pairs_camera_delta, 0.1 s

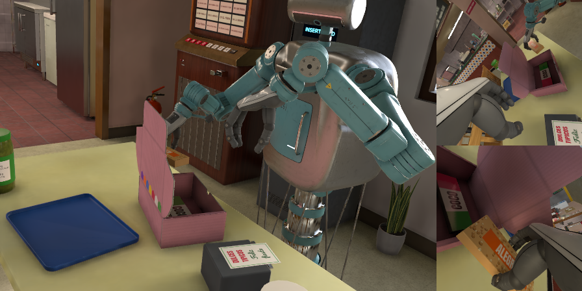R -183 19 1445, -25 85 46, -70 17 -70, 57, tips 15 10 124, 21 82 125, 4 82 125. L 66 -3 934, -17 96 23, 84 26 -47, 35, tips 15 -23 124, 21 -72 125, 4 -74 125. Base. Camera 667, 10 -94 -34

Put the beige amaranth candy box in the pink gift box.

R: position x=+20 y=+21 z=-46 rotation rx=-0.6 ry=+5.6 rz=+2.0 grip=-15 thumb thumb_x=+1 thumb_y=+16 thumb_z=-1 index index_x=+0 index_y=-9 index_z=-1 middle middle_x=+0 middle_y=-6 middle_z=-1 | L: position x=-21 y=+1 z=+11 rotation rx=-2.1 ry=+8.7 rz=+4.2 grip=+4 thumb thumb_x=+0 thumb_y=+3 thumb_z=+0 index index_x=+0 index_y=-2 index_z=+0 middle middle_x=+0 middle_y=+1 middle_z=+0
